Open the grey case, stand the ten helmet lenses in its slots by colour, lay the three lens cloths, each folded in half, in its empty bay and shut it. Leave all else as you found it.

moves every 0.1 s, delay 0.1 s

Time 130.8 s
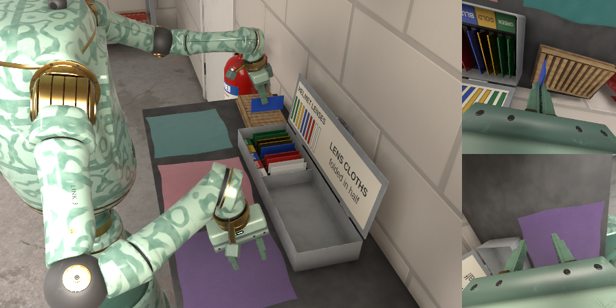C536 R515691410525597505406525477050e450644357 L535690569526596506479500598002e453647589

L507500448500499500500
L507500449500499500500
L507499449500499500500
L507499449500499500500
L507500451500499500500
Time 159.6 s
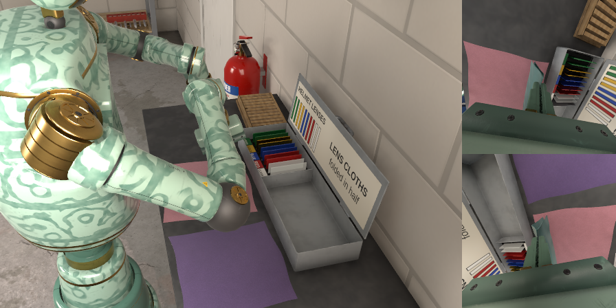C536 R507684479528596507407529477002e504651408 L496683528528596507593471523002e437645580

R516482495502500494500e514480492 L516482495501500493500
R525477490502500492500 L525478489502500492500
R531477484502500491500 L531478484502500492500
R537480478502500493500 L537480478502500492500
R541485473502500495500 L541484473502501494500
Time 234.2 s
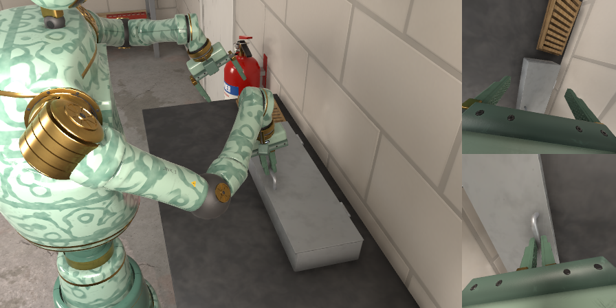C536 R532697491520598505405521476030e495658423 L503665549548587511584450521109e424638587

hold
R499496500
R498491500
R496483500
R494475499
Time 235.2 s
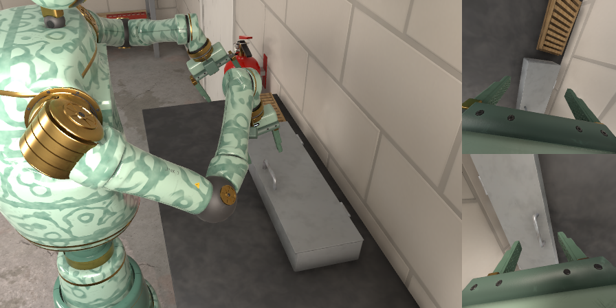C536 R526678484530595508408531477103e500654415 L503665549548587511584450521109e424638587

R490485470501500494500e523477462
R490484470501501494500e521473462
R489485470501501494500e516476466
R491488476501500496500
hold
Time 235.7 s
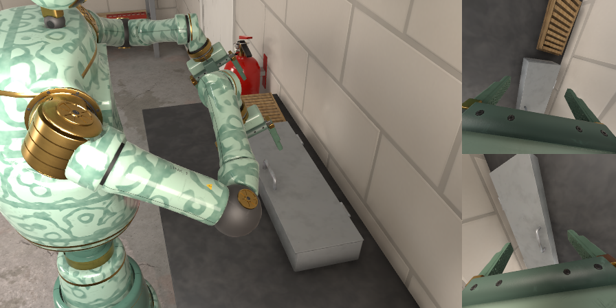C536 R521671469541591510412542479110e509644397 L503665549548587511584450521109e424638587

R499499497
hold
hold
hold
hold
hold
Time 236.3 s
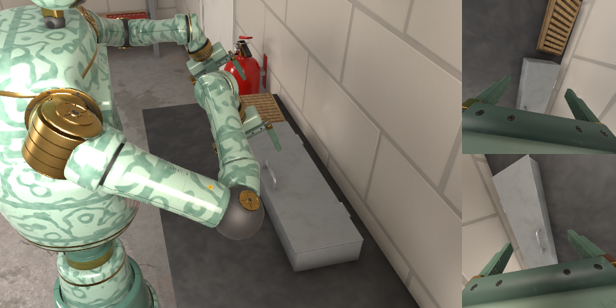C536 R520670468540591510412541478110e510643396 L503665549548587511584450521109e424638587

hold
hold
hold
hold
hold
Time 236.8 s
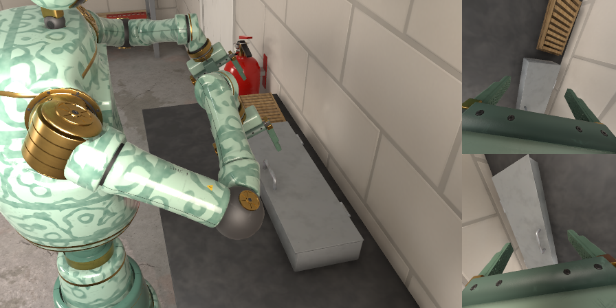C536 R520670468540591510412541478110e510643396 L503665549548587511584450521109e424638587

hold
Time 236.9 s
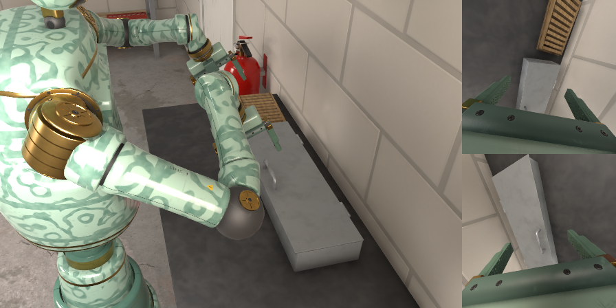C536 R520670468540591510412541478110e510643396 L503665549548587511584450521109e424638587

hold
hold
hold
hold
hold
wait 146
done
